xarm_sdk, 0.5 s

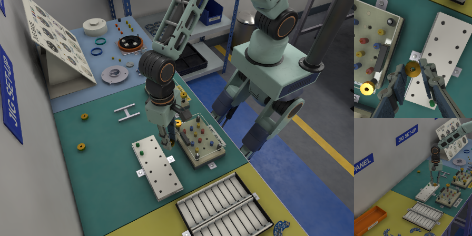R 523 130 113, -5 9 -99, 83 55 1, 25. Base. Camera 724 527 756, -32 -56 -77, -87 49 0
arm.set_servo_cartesian([523.1, 129.8, 113.3, 179.5, -5.8, 123.7])
arm.set_gripper_position(156)
base.move(0.0, 0.0, 0.0)

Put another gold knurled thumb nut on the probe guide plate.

arm.set_servo_cartesian([455.5, 193.2, 110.7, 179.7, -6.0, 147.0])
arm.set_gripper_position(0)
base.move(-0.1, -0.1, 0.0)
